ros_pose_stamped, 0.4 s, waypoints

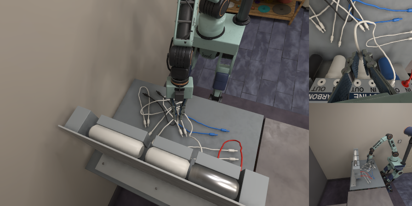R 558 15 222, 30 5 -95, -34 94 -6, 13. Base. Camera 858 149 948, -38 -30 -87, -40 90 -14
pose: {position: {x: 0.5581, y: 0.0149, z: 0.2220}, orientation: {x: -0.175, y: 0.973, z: -0.003, w: 0.153}}
gripper: {position: 0.0125}
base: {forward: 0.0000, left: 0.0000, turn_left: 0.000}

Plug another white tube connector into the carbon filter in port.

pose: {position: {x: 0.6135, y: -0.0449, z: 0.2425}, orientation: {x: -0.010, y: 0.981, z: -0.001, w: 0.195}}
gripper: {position: 0.0000}
base: {forward: 0.0002, left: 0.0000, turn_left: 0.000}
